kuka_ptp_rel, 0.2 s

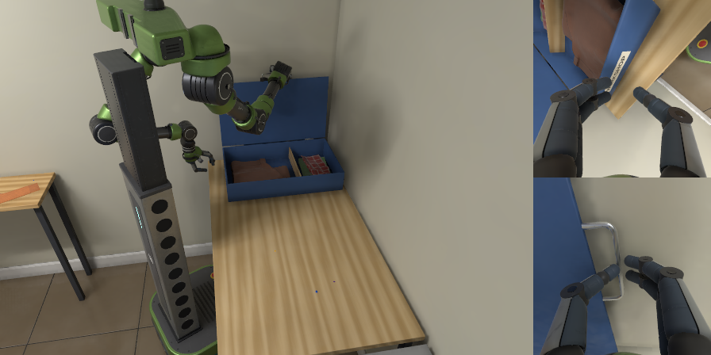R joints -33 42 69 24 -71 -32, 686 309 1282, 42 91 -7, 3 7 100, 6, tips 0 -12 144, 12 12 145, -12 12 145. L joints -3 -49 128 0 -82 3, 231 218 940, 60 0 -80, -80 1 -60, 30, tips 0 24 145, 12 -23 146, -12 -23 147. Torso joints 797. Base. Camera -366 -1204 1963, 45 68 -59, 83 -56 -1

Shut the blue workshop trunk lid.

R: PTP_REL {A1 -0.15, A2 0.55, A3 -1.00, A4 -0.04, A5 0.46, A6 -0.06}
R: GRIP(14.5)
R: SET_thumb({thumb_x 0.0, thumb_y -3.6, thumb_z 1.7})
R: SET_index({index_x 0.0, index_y 4.1, index_z 1.6})
R: SET_middle({middle_x 0.0, middle_y 3.8, middle_z 1.7})
L: PTP_REL {A1 0.18, A2 0.01, A3 -0.01, A4 0.00, A5 0.00, A6 -0.18}
L: GRIP(29.8)
